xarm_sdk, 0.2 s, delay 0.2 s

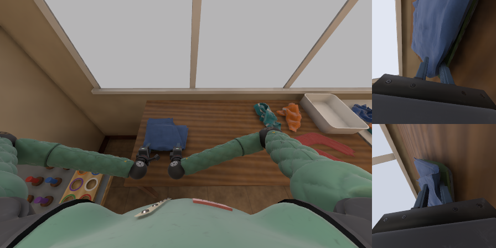R 512 52 58, 87 1 -50, -50 0 -87, 27. L 511 242 58, 86 0 -50, -50 0 -86, 27. Base. Head 0 52. Camera 136 4 794, 61 0 -79, 0 -100 0
right.set_servo_cartesian([511.6, 51.6, 58.1, -120.1, 0.0, -89.5])
right.set_gripper_position(212)
left.set_servo_cartesian([511.0, 242.4, 58.1, -120.2, -0.1, -89.7])
left.set_gripper_position(212)
base.move(0.0, 0.0, 0.0)
head.move(0.0, 52.1)

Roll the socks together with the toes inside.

right.set_servo_cartesian([500.5, 51.3, 61.1, -120.1, 0.0, -89.5])
right.set_gripper_position(213)
left.set_servo_cartesian([500.0, 241.8, 61.7, -120.1, -0.1, -89.7])
left.set_gripper_position(213)
base.move(0.0, 0.1, 0.0)
head.move(0.1, 51.9)
